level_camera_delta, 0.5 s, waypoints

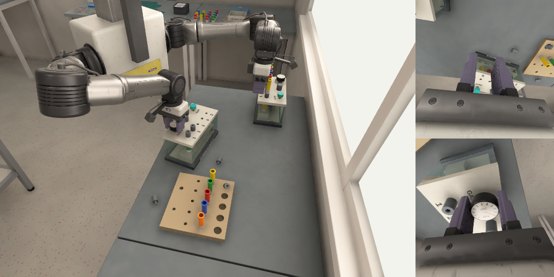R -115 589 721, 0 100 0, -88 0 48, 39. L 186 481 804, 0 100 0, -24 0 -97, 26. Base. Camera 739, 0 67 74, 100 -1 0

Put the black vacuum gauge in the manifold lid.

R500501500500626500497 L500500500500500500500 B500500500
